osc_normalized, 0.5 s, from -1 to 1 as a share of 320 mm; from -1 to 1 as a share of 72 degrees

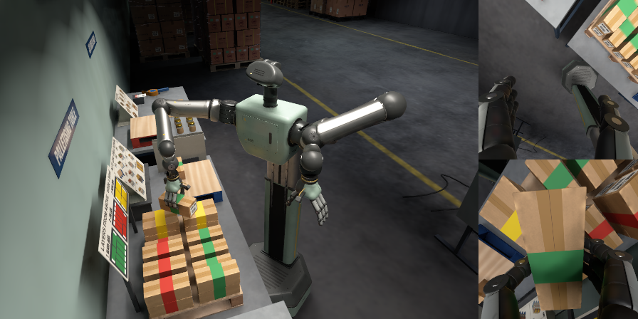R 444 -300 339, 0 1 -100, 97 26 0, 67, tips 0 -45 145, 23 39 147, 0 39 147, -23 39 147. L 332 354 551, 0 0 -100, 0 -100 0, 126, tips 0 76 145, 23 -74 147, 0 -74 147, -23 -74 147. Base. Camera 1154 714 1364, -64 -53 -55, -62 78 -3

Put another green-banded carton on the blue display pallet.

[-0.235, -0.359, -0.050, -0.003, -0.005, -0.244, 0.19, 0.000, 0.000, 0.000, 0.000, 0.000, 0.000, 0.000, 0.000, 0.000, 0.000, 0.000, 0.000, 0.000, -0.001, 0.000, 0.000, 0.000, 0.000, -1.00, 0.000, 0.000, 0.000, 0.000, 0.000, 0.000, 0.000, 0.000, 0.000, 0.000, 0.000, 0.000, 0.000, 0.000, 0.000]
